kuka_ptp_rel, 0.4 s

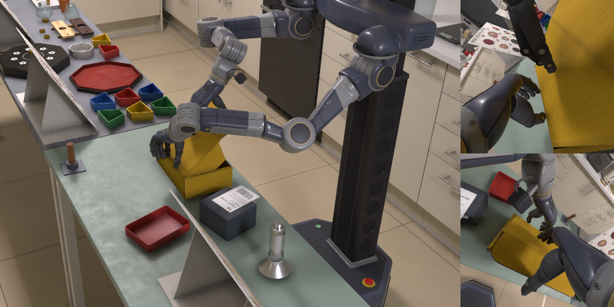R joints 14 84 -79 90 58 -93 72, 498 7 173, -17 0 -99, 99 1 -17, 96, tips 13 -20 120, 21 105 124, 4 106 125, -13 106 122, -28 104 102. L joints 7 66 -43 41 73 -77 -62, 628 24 90, 2 -5 -100, -18 98 -5, 45, tips 11 -17 124, 20 -77 126, 4 -77 125, -13 -77 121, -28 -79 109. Torso joints 534. Base. Camera 1152 1561 1118, -36 -77 -53, -91 41 2

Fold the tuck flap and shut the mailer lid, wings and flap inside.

R: PTP_REL {A1 2.16, A2 -3.65, A3 -10.30, A4 11.36, A5 -20.18, A6 3.58, A7 13.15}
R: GRIP(94.0)
R: SET_thumb({thumb_x 1.9, thumb_y 7.3, thumb_z 2.0})
L: PTP_REL {A1 -0.04, A2 0.11, A3 0.02, A4 -0.17, A5 0.03, A6 -0.03, A7 -0.07}
L: GRIP(44.9)
L: SET_thumb({thumb_x 3.9, thumb_y -0.1, thumb_z -0.2})
L: SET_index({index_x 0.8, index_y 0.2, index_z -1.1})
SET_torso({t1 -0.9})
